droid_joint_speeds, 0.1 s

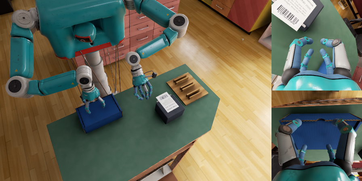R joints 55 32 -58 108 59 -100 30, 404 -110 93, 9 0 -100, 68 73 6, 96, tips 0 -57 123, 57 0 123, 0 52 124, -55 0 124. L joints 73 45 -88 117 34 -80 -80, 490 153 117, 63 6 -77, 77 2 64, 32, tips 0 23 123, 23 0 123, 0 -22 123, -23 0 123. Torso joints 560. Base. Camera 954 -132 918, -53 26 -81, 43 90 1

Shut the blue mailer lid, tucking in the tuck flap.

[0.24, 0.29, 0.01, -0.13, 0.46, 0.09, -0.20, 0.20, 0.000, 0.000, 0.000, 0.000, 0.000, 0.000, 0.000, 0.000, 0.000, 0.000, 0.000, 0.000, 0.05, 0.26, -0.60, 0.42, -0.81, -0.16, -0.45, 0.75, 0.000, 0.000, 0.000, 0.000, 0.000, 0.000, 0.000, 0.000, 0.000, 0.000, 0.000, 0.000, -0.002, 0.000, 0.000, 0.00]
